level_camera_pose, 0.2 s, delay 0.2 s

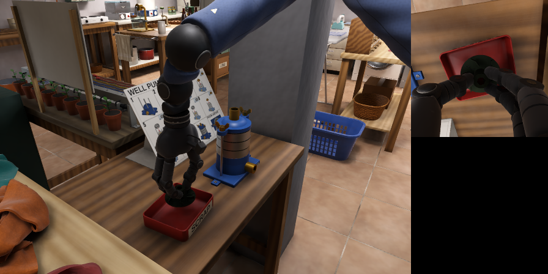R -67 455 607, 0 100 0, -73 0 -69, 16, tips 0 -20 176, 15 17 177, -15 19 178. Base. Camera 554, 0 46 89, 100 1 0
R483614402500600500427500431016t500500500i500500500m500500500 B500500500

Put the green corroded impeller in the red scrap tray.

R483616402500600500427500431001t500520492i500487495m500482493
